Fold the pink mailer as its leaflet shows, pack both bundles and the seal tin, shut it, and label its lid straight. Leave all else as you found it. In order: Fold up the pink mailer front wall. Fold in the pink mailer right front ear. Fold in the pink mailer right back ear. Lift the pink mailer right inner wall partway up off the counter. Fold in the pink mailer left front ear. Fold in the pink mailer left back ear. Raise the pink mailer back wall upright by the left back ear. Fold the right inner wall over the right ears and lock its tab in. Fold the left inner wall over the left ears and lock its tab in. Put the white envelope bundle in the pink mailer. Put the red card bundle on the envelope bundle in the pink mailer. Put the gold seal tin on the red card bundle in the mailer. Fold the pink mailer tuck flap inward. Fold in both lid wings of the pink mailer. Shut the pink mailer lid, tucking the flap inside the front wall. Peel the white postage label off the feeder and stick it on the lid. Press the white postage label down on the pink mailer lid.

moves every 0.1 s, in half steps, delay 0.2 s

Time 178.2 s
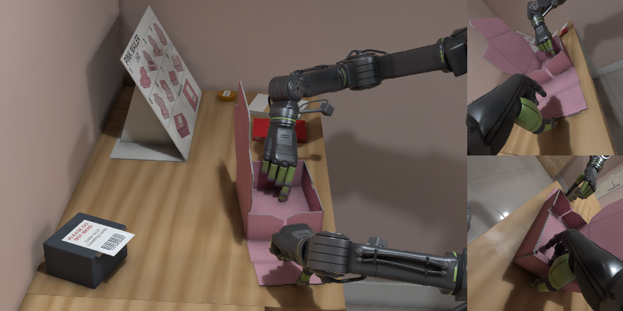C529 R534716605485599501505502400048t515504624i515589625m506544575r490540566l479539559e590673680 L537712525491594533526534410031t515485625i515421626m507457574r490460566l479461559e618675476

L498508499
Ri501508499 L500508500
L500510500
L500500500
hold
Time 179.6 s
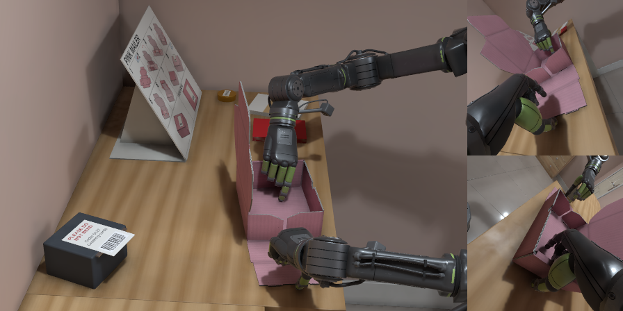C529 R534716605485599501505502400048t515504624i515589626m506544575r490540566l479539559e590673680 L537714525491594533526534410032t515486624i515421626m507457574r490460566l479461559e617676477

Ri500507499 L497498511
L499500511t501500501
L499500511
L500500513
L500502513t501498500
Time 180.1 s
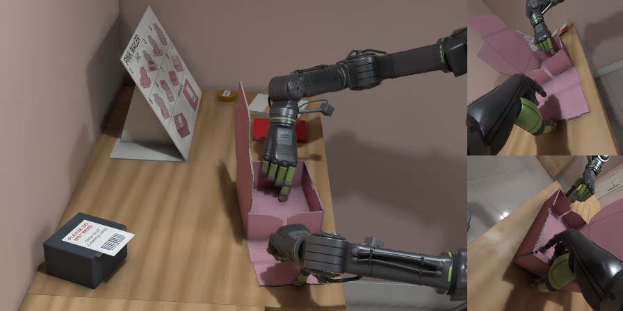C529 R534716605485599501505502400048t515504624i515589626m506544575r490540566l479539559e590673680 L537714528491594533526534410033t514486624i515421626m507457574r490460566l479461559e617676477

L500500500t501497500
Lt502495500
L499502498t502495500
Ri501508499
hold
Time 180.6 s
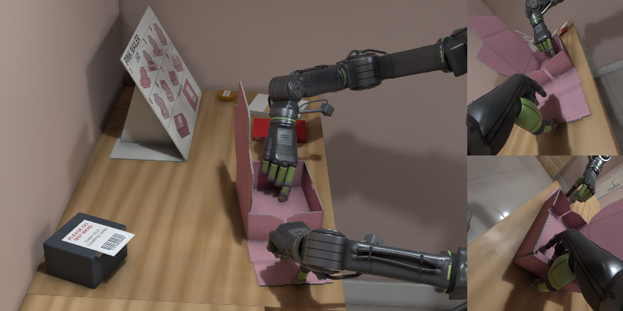C529 R534716605485599501505502400048t515504624i515589625m506544575r490540566l479539559e590673680 L536714529491594532526534409034t514488625i515421626m507457574r490460566l479461559e617676478

Lt501496500
Lt501495500
L499502504
L500502508t502495499
L499498509
L500492508t502493499
L500476508
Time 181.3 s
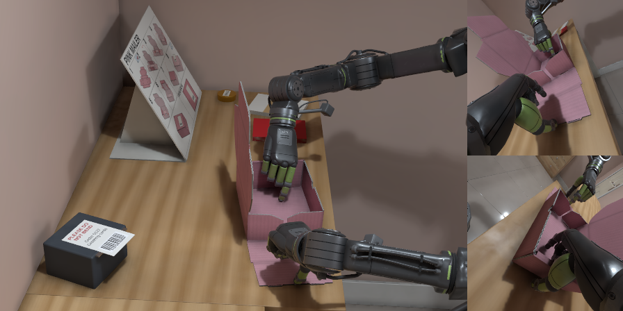C529 R534716605485599502505502400048t515504624i515589625m506544575r490540566l479539559e590673680 L536714529491594532526533409034t514488624i515421626m507457574r490460566l479461559e616676478

L500462508t503491500
L500456515t503490500
L499454523t503489500
L498456534
Ri500508500 L498464540t504487499
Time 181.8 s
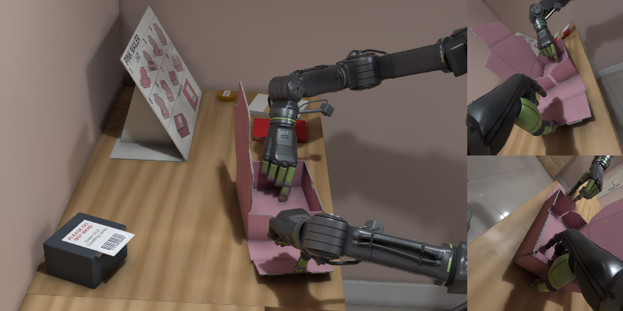C529 R534716605485599502505502400048t515504624i515589625m506544575r490540566l479539559e590673680 L536706531491594532526534409036t514490624i515421626m507457574r490460566l479461559e616674477

L500488519t504485499
L502516485t504486499
L505528461t504487499
L505526455
L504534459t501498500
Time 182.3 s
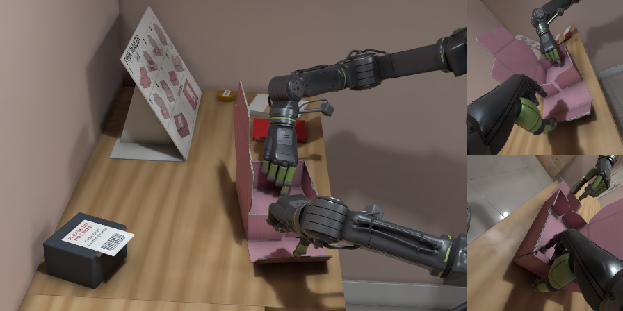C529 R534716605485599501505502400048t515504624i515589626m506544575r490540566l479539559e590673680 L536702532491594532526533409030t515484624i515421626m507457574r490460566l479461559e615673477

L503552470t498507501e510510499
L502544485t497509501
L500518494t498507501
Lt499504500
hold
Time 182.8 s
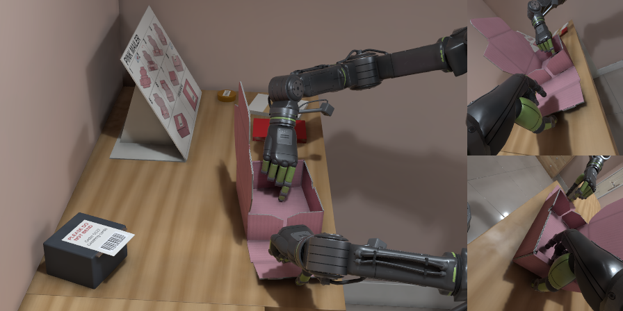C529 R534716605485599501505502400048t515504624i515589626m506544575r490540566l479539559e590673680 L537713525491594533526534410029t516483624i515421626m507457574r490460566l479461559e617675476

hold
Ri501507499 L498500507501500502500
L497504518502500501500
Ri501507498 L498504521
L498498520
L500486519502500501500
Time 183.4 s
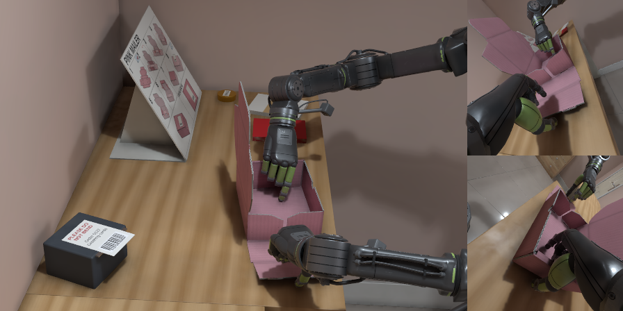C529 R534716605485599501505502400048t515504624i515589626m506544575r490540566l479539559e590673680 L537713526490594534525535410032t515486624i515421626m507457574r490460566l479461559e617676477

Ri500507500 L499470517505500503500
L499464517
L498466521502500501500
L499472530504500501500t500498500
L499476538506500500500
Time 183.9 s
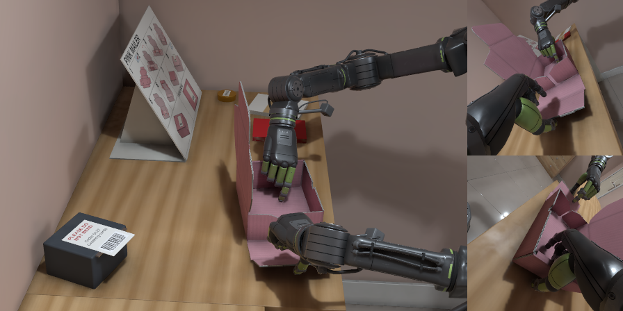C529 R534716605485599502505502400048t515504624i515589625m506544575r490540566l479539559e590673680 L536708532489593536525537411033t515487624i515421626m507457574r490460566l479461559e617676477

L498466547
L496452556
Ri500507500 L495444564t501497500e472480511
Ri501507500 L493448573498500499500t501496500
L492456578494500500500
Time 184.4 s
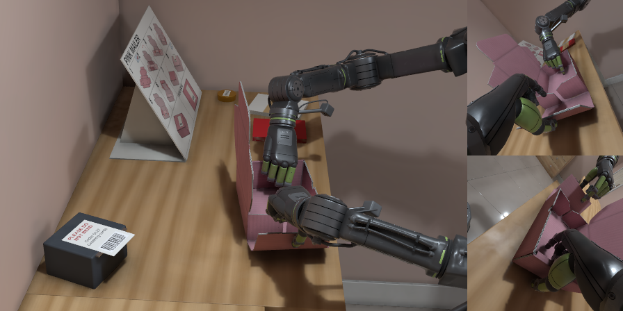C529 R534716605485599502505502400048t515504624i515589625m506544575r490540566l479539559e590673680 L535699543489592539525540412034t514488624i515421626m507457574r490460566l479461559e613675479

Ri501508500 L492466578493500498500t501495500
L493478571491500497500
L492486561489500497500
L493482544487500498500
L496474528484500496500
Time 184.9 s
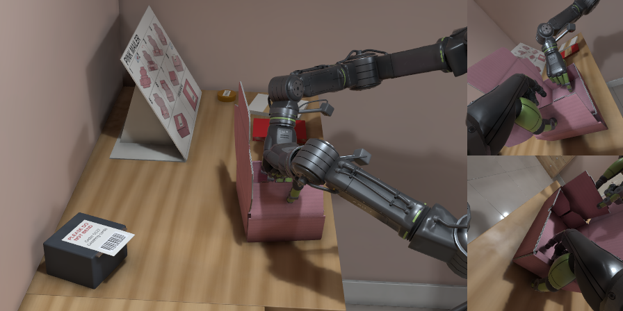C529 R534716605485599501505502400048t515504624i515590626m506544575r490540566l479539559e590673680 L534688563491594533525534410031t515485625i515421626m507457574r490460566l479461559e603669487

Ri500506500 L498460515484500495500
R504520499 L500444508484500495500
L501456502489498497500t501499500e480456510
L500480500t500501500
Lt500502500
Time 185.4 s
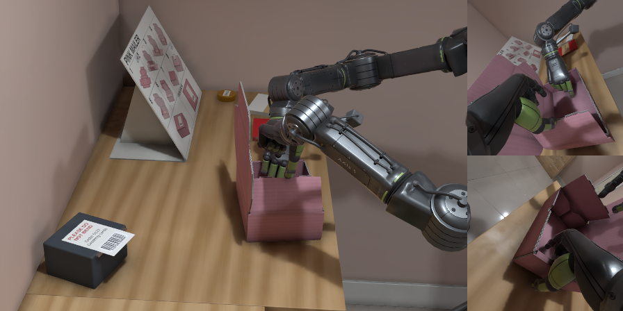C529 R534716605485599501505502400048t515504624i515589626m506544575r490540566l479539559e590673680 L533679570495598519526519405030t515483624i515421626m507457574r490460566l479461559e594660494

Ri501506499 L501500498500500500500
Ri501506498 L501500498t500502500
hold
Ri501499499
Ri501496501
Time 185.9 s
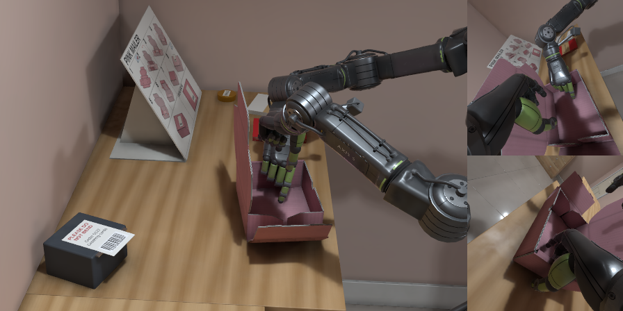C529 R534716605485599501505502400051t515504624i514595625m506544575r490540566l479539559e590674680 L533677570495599516527517405031t515485624i515421626m507457574r490460566l479461559e594657494

R505516503i502494501
R505518503i502493502 L502498501
R503520503i502492502
R503520503i503491502
Ri503489502
Ri503488502 L502502487501502502500t500495500i500505500
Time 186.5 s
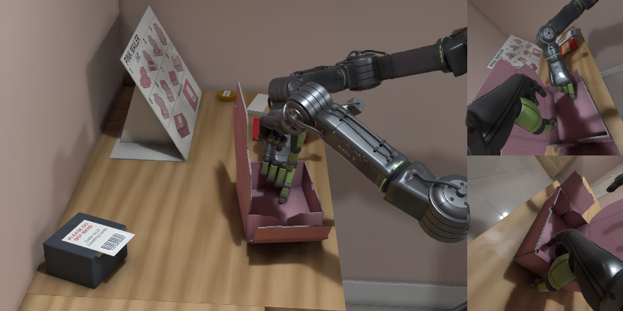C529 R534716604485599501505502400051t515504624i514596624m506544575r490540566l479539559e590674680 L533677570495599516527517405032t515486624i515421626m507457574r490460566l479461559e594657494

Ri503487502 L513510452502506506500
Ri503487502 L524518420503508510500t500495500i500505500
Ri503486502 L528522406504508511500t500496500i500505500
Ri503485502 L528522406504508511500t500499500i500502500
Ri503488502 L526522408503510510500t500491498i501510498m500500499r500500499l500500499
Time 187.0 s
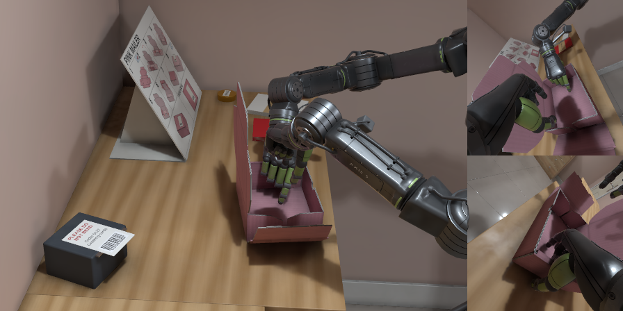C529 R534716604485599500505501400050t515504624i514594625m506544575r490540566l479539559e590674680 L536680558490598518522520405024t515481625i515426626m507457574r490460566l479461559e599660487

Rt500505500i501491501m500499499r500500499 L524520409507508510500t500499500i500502500m499500500r499500500l500500501e560508450
Rt500508500i501490500m500499497r500501498l500500498 L521518412516506510500t500493499i501508499m500500499r500500499l500500499
Rt501509500i501489500r500500497 L517516418525504507500t499502501i499496501m500500501r500500501l500500501
Rm500500497r500500497l501500497 L510514430531502505500
Rt501505500i502487501m500500497r500500497l501501498 L506514444533502505500
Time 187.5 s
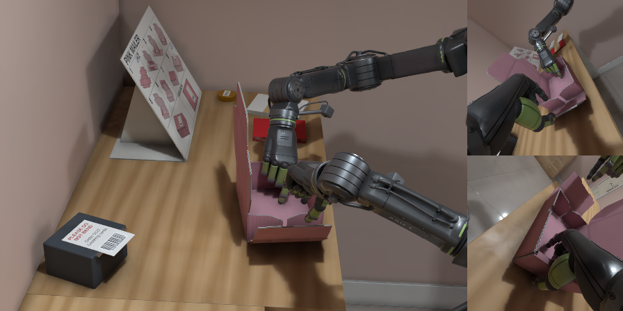C529 R534716604485599500505501400044t515509624i514594625m506543573r490540565l478539558e590674680 L542685533482594529513532406014t515475624i516434625m506457574r490460565l478461559e616664472

Rt500504500m500500497l501501498 L503520455533500505500t500501500
Rt500503500m500500497r500501497l500501498 L502530466533500505500
Rt500501500i502489501m500500497 L502540479531500505500
Rt500499500i502490501m500501499 L500548492531500505500
R503522510i502491501r500500501l500500501 L500556506528500504500
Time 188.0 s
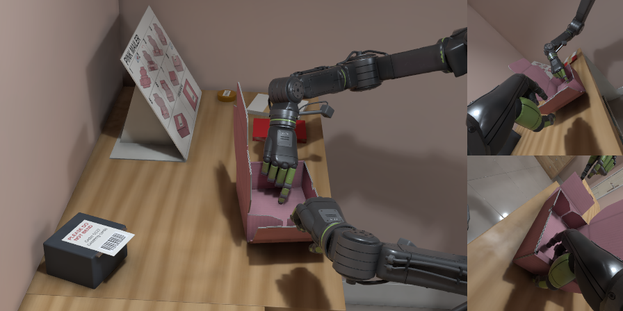C529 R534716604485599500505501400041t515512624i513594624m506543568r490541560l479540555e590674680 L543691520478579557511560421019t515477624i515429626m506457575r490460566l478461560e626673470

Rt500498500i502492501m500500502 L498560521524500503500e496542528
Rm500500503r500500502l500499502 L496554535515500502500e491532526
Ri502492501r500500502 L495544537506500500500
Rt500499500m500500502r500500502l501499502 L497522524502500501500
Rm500500502r500500502
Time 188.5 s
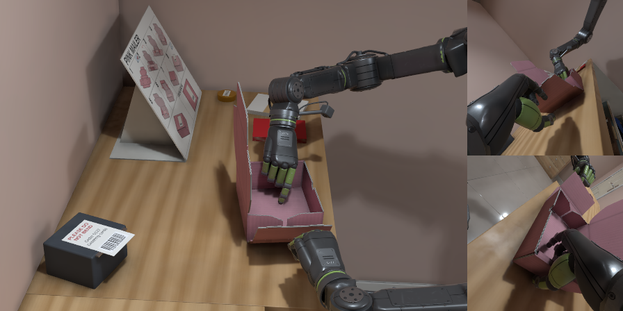C529 R534716604485599501505501400044t515510624i513594624m506544570r490541561l478540556e590674680 L543706525476564573509576436019t515477624i515429626m506457575r490460566l478461560e626684477

Rt500499500i502492502l500500502 L501498502
Rm500500502r500500501
Rl500500501
Ri502493501r500500501
L499498502
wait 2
L494484544
L492468582
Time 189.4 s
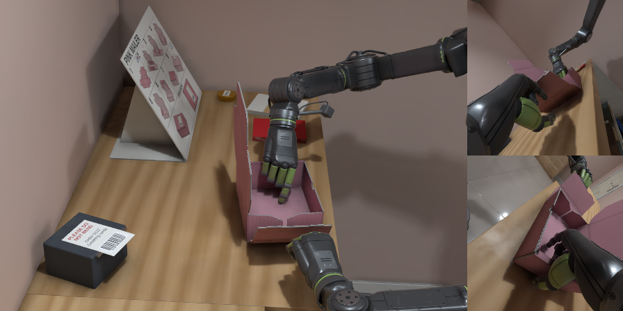C529 R534716604485599501505501400045t515509624i513595624m506544573r490541565l479539558e590674680 L542708527476564573508577436019t515477624i515429626m506457575r490460566l478461560e625686478

L491466588502500499500
L492470576e489504512
L493478567504500501500e487504512
L495486560504500501500
L496492549
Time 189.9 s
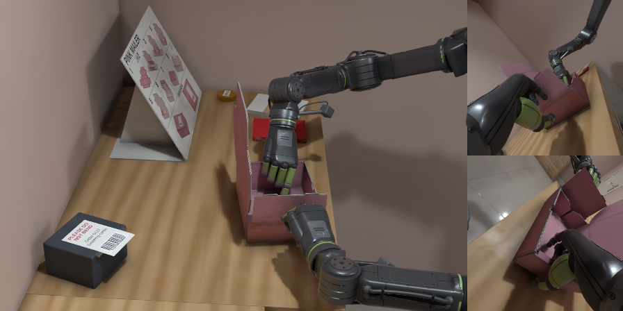C529 R534716604485599501505501400045t515509624i513595624m506544573r490541565l479539558e590674680 L540701544476563574509577437019t515477624i515430626m506457575r490460566l478461560e623688481

L495494539
L495498531491500499500i500497500
L497504526482500497500
L498512520480500498500i499495500
L499516517483500499500
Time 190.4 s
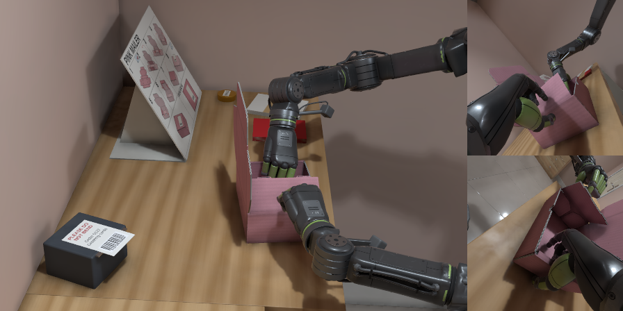C529 R534716604485599501505501400045t515509624i513594624m506544573r490541565l479539558e590674680 L539699556476563574509577437018t515477624i515432625m506457575r490460566l478461560e620689484

L500518513485500498500
L499518511487500498500
L500512506491500499500t501498500
Lt501494499i501505500m500500499r500500499l501500499
L499506504t501492498i502508499m500500497r500500497l501500497
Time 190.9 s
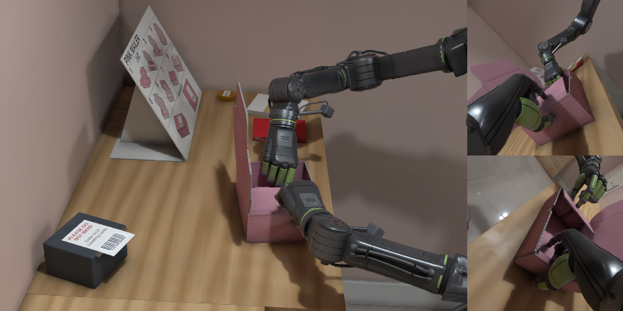C529 R534716604485599501505501400045t515509624i513595624m506544573r490541565l479539558e590674680 L539702559477573564510567426021t515477624i514427625m506457575r490460566l478461560e618686483

Lt501493499
Li501507499m500500497r500500497l500500497
Lm500500497r500500497
Lm500500497l500499498
L500506506491500499500t501493499r500499499
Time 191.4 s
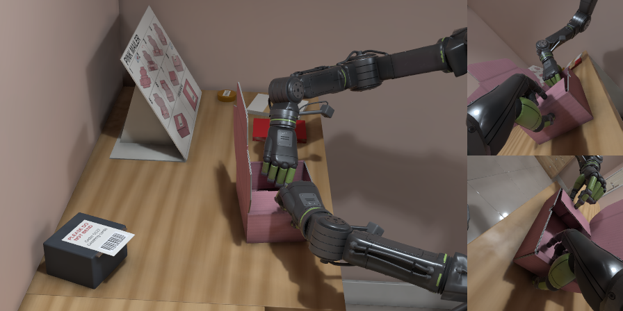C529 R534716604485599501505501400045t515509624i513595624m506544573r490541565l479539558e590674680 L539703559477574563510566425019t515476624i515428625m506457572r490460563l479461557e618685483

L499510511478500496500
L497514511469500495500m500500501l500500501e476462491
L499516511465502494500r500500501
L499518509464500492500
L500518506467500493500
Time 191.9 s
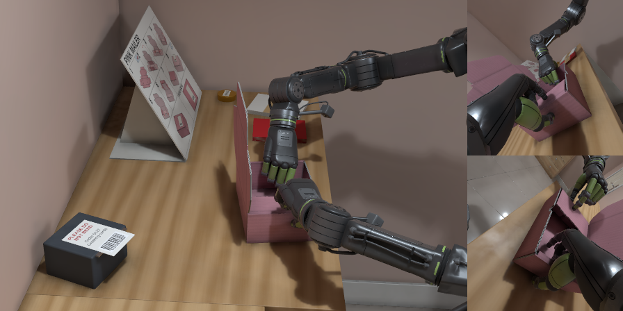C529 R534716604485599501505502400045t515509624i513595624m506544573r490541565l479539558e590674680 L539704559478583552511555417016t515474624i515429625m506457569r490459561l479460555e615680481

L499516504465500494500
L501516504462500493500
L501514502465500494500
L500512500469500495500
Rt500496500i502493501 L501510498478498496500t502499500
